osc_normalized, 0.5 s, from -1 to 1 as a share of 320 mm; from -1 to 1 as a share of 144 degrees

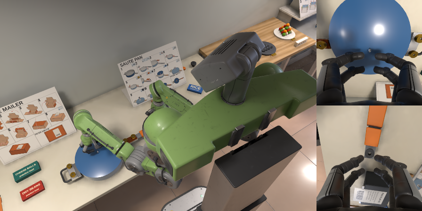R 469 24 909, -1 0 -100, 97 25 -1, 23, tips 19 -19 147, 18 20 147, -18 19 147, -18 -19 147. L 457 410 941, 4 0 -100, -7 100 0, 21, tips 18 19 130, 18 -18 130, -18 -17 130, -18 18 130. Base. Camera -282 394 2041, 58 -28 -77, -47 -88 -3

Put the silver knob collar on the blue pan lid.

[0.000, 0.000, 0.000, 0.000, 0.000, 0.000, -1.00, 0.000, -0.151, -0.007, 0.000, 0.151, -0.006, 0.000, 0.148, -0.004, 0.000, -0.149, -0.004, 0.000, 0.000, 0.000, 0.000, 0.000, 0.000, 0.67, 0.000, 0.000, 0.000, 0.000, 0.000, 0.000, 0.000, 0.000, 0.000, 0.000, 0.000, 0.000, 0.000, 0.000, 0.000]
